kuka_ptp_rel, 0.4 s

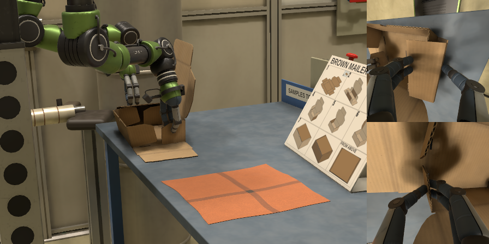R joints -38 -7 94 -27 -98 -55, 366 -41 57, 9 21 -97, -9 98 20, 0, tips 0 -8 145, 12 7 147, -12 7 147. L joints 8 -21 111 -15 -86 -102, 317 226 89, -4 -41 -91, 8 91 -41, 58, tips 0 37 145, 12 -37 146, -12 -38 146. Torso joints 784. Base. Camera -243 -1759 536, 34 91 -25, 93 -36 -4

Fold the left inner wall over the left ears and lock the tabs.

R: GRIP(0.2)
L: PTP_REL {A1 -1.23, A2 -1.01, A3 -0.42, A4 0.73, A5 2.23, A6 2.48}
L: GRIP(44.6)
L: SET_thumb({thumb_x 0.0, thumb_y -6.7, thumb_z -0.6})
L: SET_index({index_x 0.0, index_y 5.4, index_z 0.0})
L: SET_middle({middle_x 0.0, middle_y 4.8, middle_z -0.1})
